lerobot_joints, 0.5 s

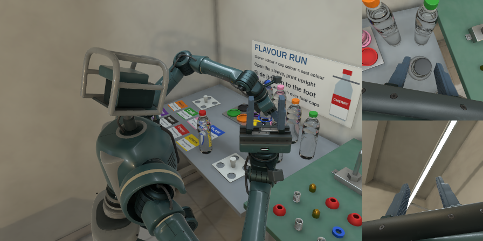R joints 64 73 -49 130 -85 -72 10, 332 -297 504, 1 1 100, 91 -42 0, 50. L joints 124 18 -110 87 -85 62 54, 576 22 215, 55 -14 -82, -26 -96 -1, 46. Torso joints 244. Base. Camera 71 -734 788, 14 84 -53, 96 -24 -13
{"right_j1.pos": 64.3, "right_j2.pos": 73.3, "right_j3.pos": -48.8, "right_j4.pos": 129.9, "right_j5.pos": -85.1, "right_j6.pos": -72.2, "right_j7.pos": 10.2, "right_grip.pos": 45, "left_j1.pos": 124.4, "left_j2.pos": 17.9, "left_j3.pos": -110.5, "left_j4.pos": 86.7, "left_j5.pos": -84.9, "left_j6.pos": 62.2, "left_j7.pos": 54.0, "left_grip.pos": 42, "t1.pos": 244.0, "forward.pos": 0.0, "left.pos": 0.0, "turn_left.pos": 0.0}

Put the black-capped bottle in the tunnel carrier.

{"right_j1.pos": 64.3, "right_j2.pos": 73.3, "right_j3.pos": -48.8, "right_j4.pos": 129.9, "right_j5.pos": -85.0, "right_j6.pos": -72.1, "right_j7.pos": 10.2, "right_grip.pos": 45, "left_j1.pos": 124.3, "left_j2.pos": 17.0, "left_j3.pos": -112.1, "left_j4.pos": 85.8, "left_j5.pos": -84.6, "left_j6.pos": 60.4, "left_j7.pos": 53.9, "left_grip.pos": 42, "t1.pos": 243.6, "forward.pos": 0.0, "left.pos": 0.0, "turn_left.pos": 0.0}
